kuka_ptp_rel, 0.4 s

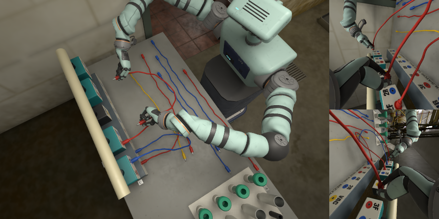R joints 120 73 -88 86 138 -43 -61, 680 -157 259, 68 8 -73, 0 99 11, 2, tips 13 29 104, 13 50 105, 6 38 53. L joints 118 61 -84 86 121 -40 -44, 682 70 242, 67 -7 -74, 0 100 -10, 2, tips 12 -30 104, 13 -51 105, 6 -38 53. Torso joints 130. Base. Camera 690 280 912, -15 -30 -94, -87 50 -2

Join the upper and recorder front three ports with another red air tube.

R: PTP_REL {A1 -1.57, A2 -1.58, A3 0.41, A4 -2.18, A5 1.05, A6 -0.70, A7 -1.09}
R: GRIP(0.0)
L: PTP_REL {A1 -7.72, A2 -3.04, A3 -2.03, A4 -1.27, A5 -4.87, A6 8.59, A7 -5.03}
L: GRIP(0.2)
